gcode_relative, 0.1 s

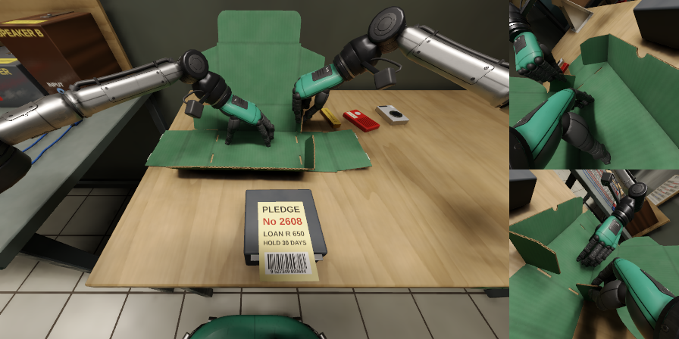R 640 -129 69, 17 1 -99, 7 100 2, 0, tips 14 43 122, 16 54 126, 7 45 63, -10 43 56, -22 42 51. L 609 18 13, 8 -3 -100, 0 100 -3, 96, tips 11 13 122, 21 -103 125, 4 -104 124, -12 -104 122, -28 -102 103. Base. Head 0 30. Camera 234 0 332, 65 0 -76, 0 -100 0

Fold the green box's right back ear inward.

T1 G91 G1 X-4.1 Y0.4 Z-3.9 A0.1 B0.7 C0.1 S0.3
T2 G91 G1 X0.0 Y0.0 Z0.0 A0.0 B0.0 C0.0 S85.9
